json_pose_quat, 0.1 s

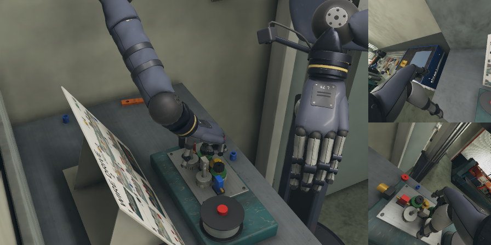R 266 -286 983, -1 2 -100, -66 75 2, 69, tips 15 -10 124, 15 104 124, 7 43 74, -10 40 66, -21 39 60. L 503 -78 1239, 0 0 -100, -100 0 0, 96, tips 15 12 123, 21 -106 124, 4 -106 125, -13 -107 122, -28 -104 102. Camera 1074 -126 1739, -76 -20 -62, -26 97 0
{"right": {"position": [0.266, -0.286, 0.983], "rotation": [0.002, 0.350, -0.937, -0.012], "gripper": 0.069, "thumb": [0.015, -0.010, 0.124], "index": [0.015, 0.104, 0.124], "middle": [0.007, 0.043, 0.074], "ring": [-0.010, 0.040, 0.066], "little": [-0.021, 0.039, 0.060]}, "left": {"position": [0.503, -0.078, 1.239], "rotation": [0.000, -0.707, 0.707, 0.000], "gripper": 0.096, "thumb": [0.015, 0.012, 0.123], "index": [0.021, -0.106, 0.124], "middle": [0.004, -0.106, 0.125], "ring": [-0.013, -0.107, 0.122], "little": [-0.028, -0.104, 0.102]}}

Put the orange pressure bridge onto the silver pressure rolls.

{"right": {"gripper": 0.071, "thumb": [0.015, -0.012, 0.123], "index": [0.015, 0.105, 0.124], "little": [-0.022, 0.039, 0.059]}}
